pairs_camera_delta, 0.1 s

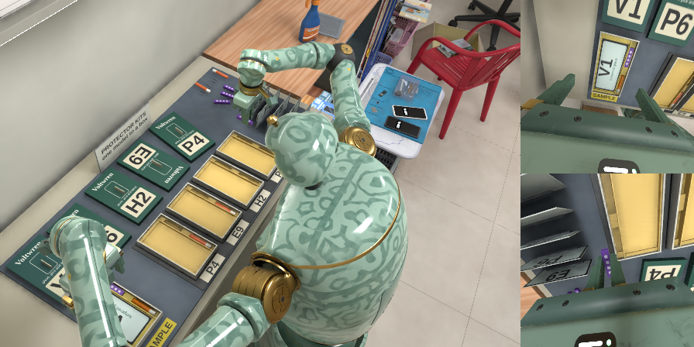R -41 -169 1387, -10 61 78, -50 65 -57, 12. L -335 244 939, -10 62 78, 50 -64 58, 110. Base. Camera 1898, 11 -61 -78

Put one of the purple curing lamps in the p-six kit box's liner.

R: position x=-1 y=+32 z=+2 rotation rx=-0.7 ry=-0.4 rz=-0.4 grip=-4 | L: position x=+0 y=+0 z=+0 | base forward=+0 left=+0 turn_left=+0.0
